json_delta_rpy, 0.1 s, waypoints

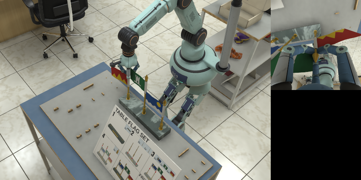R 494 18 1080, -3 -2 -100, -64 -77 3, 9, tips 0 -13 130, 10 6 131, -11 6 131. Base. Camera 1191 853 2137, -45 -51 -73, -76 65 2

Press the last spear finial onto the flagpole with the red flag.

{"arm": {"position": {"x": 0.6, "y": -0.7, "z": -1.0}, "rotation": {"roll": 0.1, "pitch": 0.5, "yaw": 0.0}, "grip": 0.00, "thumb": {"thumb_x": 0.0, "thumb_y": 9.0, "thumb_z": -5.0}, "index": {"index_x": -14.0, "index_y": -8.0, "index_z": -10.0}, "middle": {"middle_x": 14.0, "middle_y": -8.0, "middle_z": -10.0}}}
